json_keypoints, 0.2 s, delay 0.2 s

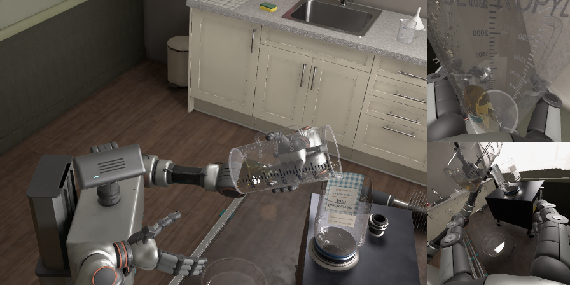R 289 -306 550, 88 44 -15, 41 -89 -21, 126, tips 0 -75 145, 23 74 147, 0 74 147, -23 74 147. L 514 -122 652, -49 -83 28, -31 46 83, 121, tips 0 69 145, 23 -71 145, 0 -70 146, -23 -69 146. Base. Camera 305 -1199 1487, 3 81 -59, 100 -1 5
{"right": {"points": [183.0, -358.8, 568.2, 259.4, -240.9, 565.3, 318.9, -370.8, 534.6], "thumb": [0.0, -75.3, 145.1], "index": [23.0, 73.6, 146.7], "middle": [0.0, 73.6, 146.7], "ring": [-23.0, 73.6, 146.7]}, "left": {"points": [573.1, -23.2, 618.2, 492.9, -89.8, 710.2, 535.9, -154.9, 593.2], "thumb": [0.0, 68.7, 145.1], "index": [23.0, -70.5, 145.4], "middle": [0.0, -69.7, 145.5], "ring": [-23.0, -69.5, 145.8]}, "base": [0.0, 0.0, 0.000]}

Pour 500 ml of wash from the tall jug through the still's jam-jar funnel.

{"right": {"points": [183.0, -358.5, 568.6, 259.4, -240.7, 565.6, 318.9, -370.6, 535.0]}, "left": {"points": [574.0, -23.7, 613.1, 475.9, -89.9, 679.1, 540.2, -153.1, 591.4], "thumb": [0.0, 31.8, 149.4], "index": [23.0, -49.7, 150.7], "middle": [0.0, -45.5, 149.8], "ring": [-23.0, -45.0, 149.8]}, "base": [0.1, 0.0, 0.000]}
